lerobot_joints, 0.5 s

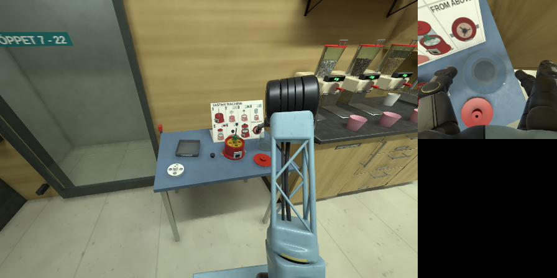R joints 6 36 -23 85 20 35 75, 866 -313 132, 41 -19 -89, -34 -94 4, 129, tips 0 -79 176, 30 113 167, 0 73 178, -30 119 162. Torso joints 315. Base. Head -6 35. Camera 28 195 703, 81 -8 -58, -10 -100 0
{"j1.pos": 5.7, "j2.pos": 35.6, "j3.pos": -22.5, "j4.pos": 85.0, "j5.pos": 19.9, "j6.pos": 35.4, "j7.pos": 74.7, "grip.pos": 85, "thumb_x.pos": 0.0, "thumb_y.pos": -79.4, "thumb_z.pos": 176.4, "index_x.pos": 30.3, "index_y.pos": 112.8, "index_z.pos": 167.0, "middle_x.pos": 0.0, "middle_y.pos": 73.3, "middle_z.pos": 178.2, "ring_x.pos": -30.3, "ring_y.pos": 118.6, "ring_z.pos": 162.4, "t1.pos": 314.6, "forward.pos": 0.0, "left.pos": 0.0, "turn_left.pos": 0.0, "pan.pos": -5.5, "tilt.pos": 35.5}

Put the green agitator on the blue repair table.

{"j1.pos": 4.9, "j2.pos": 33.7, "j3.pos": -24.0, "j4.pos": 81.9, "j5.pos": 18.5, "j6.pos": 40.7, "j7.pos": 76.1, "grip.pos": 84, "thumb_x.pos": 0.0, "thumb_y.pos": -76.3, "thumb_z.pos": 176.2, "index_x.pos": 30.3, "index_y.pos": 126.1, "index_z.pos": 155.7, "middle_x.pos": 0.0, "middle_y.pos": 74.5, "middle_z.pos": 178.1, "ring_x.pos": -30.3, "ring_y.pos": 123.0, "ring_z.pos": 157.8, "t1.pos": 314.5, "forward.pos": -0.1, "left.pos": 0.0, "turn_left.pos": 0.0, "pan.pos": -5.5, "tilt.pos": 35.5}
